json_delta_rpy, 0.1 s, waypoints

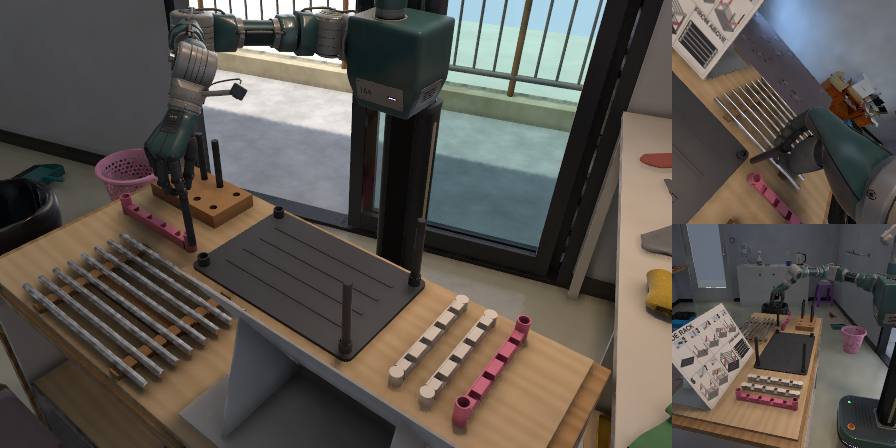R 649 -55 972, 0 0 -100, 96 27 0, 9, tips 15 36 125, 23 58 126, 6 61 126, -10 41 62, -21 40 57. Base. Camera 1198 722 1536, -65 -49 -58, -61 79 2

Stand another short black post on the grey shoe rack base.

{"arm": {"position": {"x": -0.2, "y": 8.7, "z": -1.6}, "grip": 0.00, "thumb": {"thumb_x": 0.0, "thumb_y": 5.0, "thumb_z": -1.3}, "index": {"index_x": 0.2, "index_y": -1.2, "index_z": -1.0}, "middle": {"middle_x": -0.1, "middle_y": -3.2, "middle_z": -1.8}, "ring": {"ring_x": -0.2, "ring_y": 0.2, "ring_z": -0.1}, "little": {"little_x": 0.4, "little_y": 0.0, "little_z": -0.1}}, "base": {"forward": 0.1, "left": 0.5, "turn_left": 0.0}}
